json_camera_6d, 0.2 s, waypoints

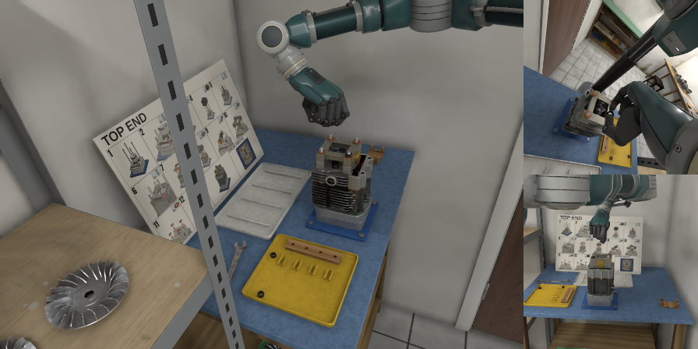R 146 -106 825, 15 84 52, 81 20 -55, 2, tips 18 34 107, 19 57 107, 7 44 67, -10 42 59, -22 40 54. Base. Camera 1443, -10 -82 -57
{"arm": {"position": [0.146, -0.106, 0.825], "rotation": [0.566, -0.506, 0.651, 0.811, 0.198, -0.551], "gripper": 0.002, "thumb": [0.018, 0.034, 0.107], "index": [0.019, 0.057, 0.107], "middle": [0.007, 0.044, 0.067], "ring": [-0.010, 0.042, 0.059], "little": [-0.022, 0.040, 0.054]}, "base": [0.000, 0.000, 0.000]}

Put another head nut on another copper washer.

{"arm": {"position": [0.151, -0.098, 0.841], "rotation": [0.459, -0.550, 0.698, 0.873, 0.134, -0.469], "gripper": 0.000, "thumb": [0.019, 0.037, 0.105], "index": [0.019, 0.055, 0.106], "middle": [0.007, 0.044, 0.067], "ring": [-0.011, 0.042, 0.059], "little": [-0.021, 0.040, 0.054]}, "base": [0.000, 0.000, 0.000]}
